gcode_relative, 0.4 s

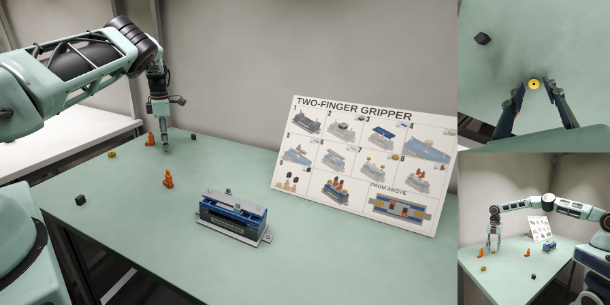R 528 466 37, 0 0 -100, -43 -90 0, 48. Base. Camera 123 -346 460, 60 65 -47, 74 -67 1

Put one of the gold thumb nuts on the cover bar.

G91 G1 X0.1 Y-0.1 Z-5.8
